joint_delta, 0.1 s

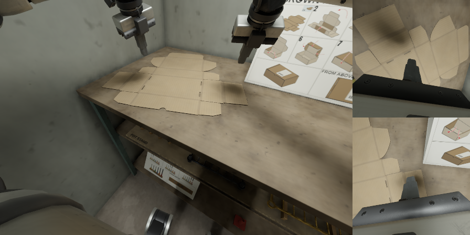R joints 113 7 -103 56 -81 78 -139, 613 -28 110, 39 5 -92, 13 -99 1, 0. L joints 123 46 -111 78 -79 85 -89, 553 309 116, 28 4 -96, 85 -48 23, 0. Torso joints 242. Base. Head 20 45. Camera 117 28 278, 67 24 -70, 34 -94 0

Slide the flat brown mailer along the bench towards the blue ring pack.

R454411499343486469440501 L486535494463465449618500 B500500500 E499500
